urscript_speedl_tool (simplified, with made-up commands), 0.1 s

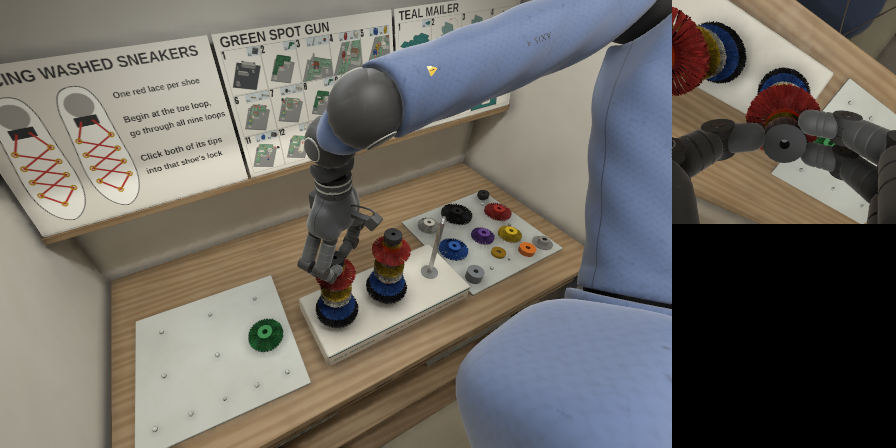R -9 501 425, 1 100 -1, -57 0 -82, 27, tips 0 -27 158, 15 21 160, -15 25 160. Base. Camera 1542, -2 68 73, 100 2 0

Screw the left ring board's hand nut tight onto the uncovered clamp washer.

speedl(in_tool([-0.006, 0.003, 0.000, -0.07, -0.01, 1.74]), a=5)
rq_move(233)
set_thumb([0.000, 0.000, 0.000])
set_index([0.000, 0.000, 0.000])
set_middle([0.000, 0.000, 0.000])
set_base([0.000, 0.000, 0.00])
